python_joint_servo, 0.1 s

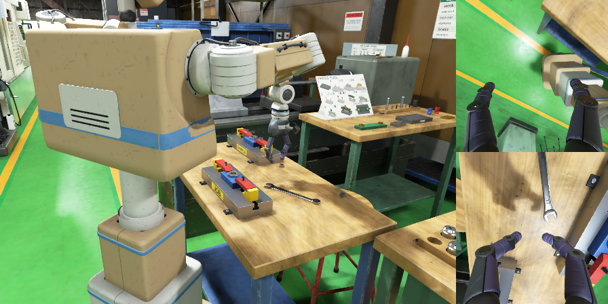R joints 98 16 -119 70 -67 15 -10, 471 -220 98, 0 0 -100, -91 40 0, 35, tips 0 -26 147, 0 25 147. L joints 129 61 -122 118 -84 17 -127, 325 400 220, 0 0 -100, 0 -100 0, 126, tips 0 75 146, 0 -74 147. Torso joints 585. Base. Camera -553 -601 520, 81 47 -35, 50 -86 1
right.servo_j([1.706, 0.272, -2.076, 1.224, -1.161, 0.268, -0.178])
right.gripper.move(0.035)
right.move_thumb(0.000, -0.026, 0.147)
right.move_index(0.000, 0.025, 0.147)
left.servo_j([2.244, 1.065, -2.126, 2.058, -1.464, 0.288, -2.220])
left.gripper.move(0.126)
left.move_thumb(0.000, 0.075, 0.146)
left.move_index(0.000, -0.074, 0.147)
torso.move(0.585)
base.move(0.000, 0.000, 0.000)

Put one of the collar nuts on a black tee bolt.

right.servo_j([1.708, 0.406, -2.136, 1.216, -1.121, 0.282, -0.358])
